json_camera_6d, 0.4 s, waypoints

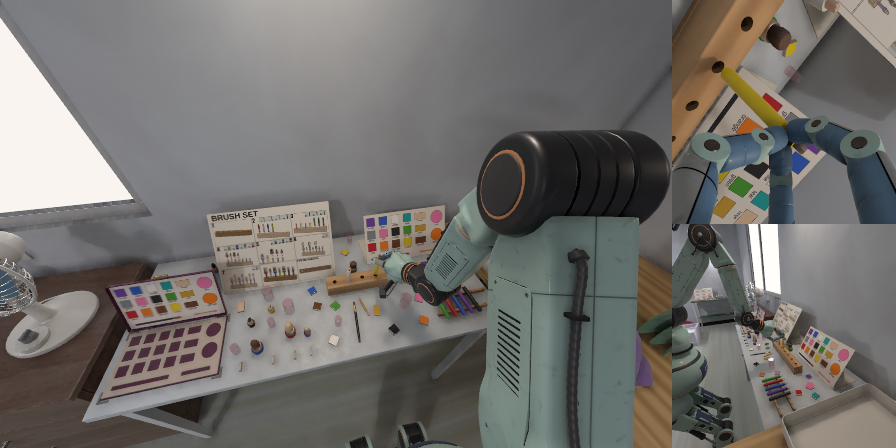R 153 122 756, -33 -7 94, -26 -95 -16, 3, tips 0 -6 144, 11 4 145, -10 3 146. Base. Camera 730, 0 -75 -67
{"arm": {"position": [0.153, 0.122, 0.756], "rotation": [-0.909, 0.299, -0.291, -0.260, -0.952, -0.164], "gripper": 0.003, "thumb": [0.000, -0.006, 0.144], "index": [0.011, 0.004, 0.145], "middle": [-0.010, 0.003, 0.146]}, "base": [0.000, 0.000, 0.000]}

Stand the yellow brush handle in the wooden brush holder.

{"arm": {"position": [0.153, 0.127, 0.762], "rotation": [-0.908, 0.306, -0.285, -0.264, -0.948, -0.176], "gripper": 0.000, "thumb": [0.000, -0.003, 0.142], "index": [0.001, 0.001, 0.140], "middle": [-0.001, 0.000, 0.141]}, "base": [0.000, 0.000, 0.000]}
